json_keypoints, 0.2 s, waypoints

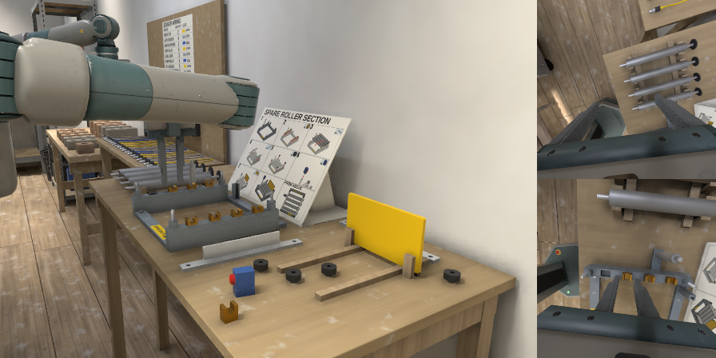R 542 121 91, 0 0 -100, 97 -23 0, 33. L 515 436 249, 0 0 -100, 95 -31 0, 128. Base. Camera -27 -907 375, 65 72 -24, 74 -67 1
{"right": {"points": [542.2, 121.5, 211.4, 515.8, 127.3, 91.5, 567.7, 115.3, 91.3]}, "left": {"points": [514.3, 436.5, 369.2, 585.0, 413.8, 249.3, 444.1, 459.2, 249.0]}, "base": [0.0, 0.0, 0.000]}

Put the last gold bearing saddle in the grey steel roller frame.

{"right": {"points": [529.7, 74.4, 237.4, 503.2, 84.5, 117.9, 552.1, 63.7, 117.1]}, "left": {"points": [514.0, 436.0, 369.4, 584.7, 413.4, 249.5, 443.9, 458.8, 249.2]}, "base": [-0.1, -0.1, 0.000]}
